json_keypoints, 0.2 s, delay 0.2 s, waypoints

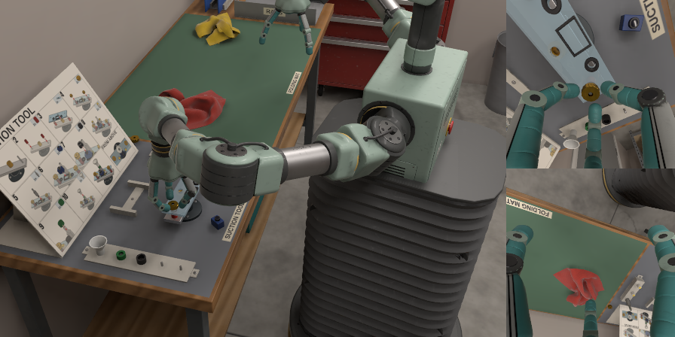R 410 -191 1058, 0 0 -100, 0 100 0, 142, tips 0 -82 147, 71 41 147, -71 41 147. L 455 382 889, 0 0 -100, -99 -15 0, 28, tips 0 23 146, 17 -15 146, -21 -5 145. Base. Camera -160 1190 1784, 35 -70 -63, -90 -45 0
{"right": {"points": [410.2, -191.0, 1178.4, 409.8, -272.1, 1058.4, 409.8, -110.0, 1058.4], "thumb": [0.0, -81.8, 146.7], "index": [70.7, 40.8, 146.7], "middle": [-70.7, 40.8, 146.7]}, "left": {"points": [455.1, 382.3, 1008.9, 430.8, 378.7, 889.0, 478.7, 385.8, 888.8], "thumb": [0.0, 22.8, 145.8], "index": [17.1, -14.6, 146.2], "middle": [-20.8, -4.8, 145.1]}, "base": [0.0, 0.0, 0.000]}

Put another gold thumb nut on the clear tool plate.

{"right": {"points": [409.9, -190.8, 1178.6, 409.6, -271.9, 1058.6, 409.6, -109.8, 1058.6]}, "left": {"points": [455.3, 382.4, 1044.6, 428.0, 378.4, 924.8, 481.6, 386.4, 924.5], "thumb": [0.0, 24.8, 146.1], "index": [22.1, -12.9, 146.3], "middle": [-22.1, -12.5, 146.5]}, "base": [0.5, -0.2, 0.000]}
